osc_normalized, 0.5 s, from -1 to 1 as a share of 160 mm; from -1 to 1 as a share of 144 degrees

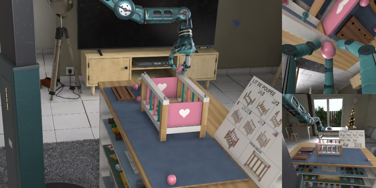R 560 -236 209, 4 22 -97, 18 96 22, 36, tips 0 -27 152, 23 13 152, -23 13 153. Base. Camera -617 -1673 795, 52 77 -36, 84 -54 4

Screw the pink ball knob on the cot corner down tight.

[0.005, 0.002, 0.006, 0.000, 0.001, 0.405, 0.50, 0.000, 0.000, 0.000, 0.000, 0.000, 0.000, 0.000, 0.000, 0.000, 0.000, 0.000, 0.000]
